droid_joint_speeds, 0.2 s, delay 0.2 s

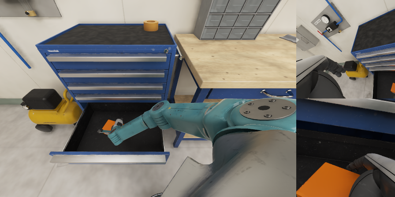R joints 67 13 -96 57 4 -63 158, 658 -150 107, 47 25 -85, 47 -89 0, 96, tips 15 -21 118, 21 110 123, 4 111 124. L joints 169 -13 -71 28 88 -116 44, 473 -20 910, 0 0 -100, -100 0 0, 96, tips 15 12 123, 21 -106 124, 4 -106 125. Torso joints 106. Head -45 46. Camera 224 -57 789, 49 -49 -72, -71 -71 0

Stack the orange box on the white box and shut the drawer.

[0.19, 0.34, 0.18, 0.82, 0.14, -0.50, -0.24, 0.00, -0.004, 0.009, 0.007, 0.000, 0.000, 0.000, 0.000, 0.000, 0.000, 0.00, 0.00, 0.00, 0.00, 0.00, 0.00, 0.00, 0.00, 0.000, 0.000, 0.000, 0.000, 0.000, 0.000, 0.000, 0.000, 0.000, 0.000, 0.00, 0.00]
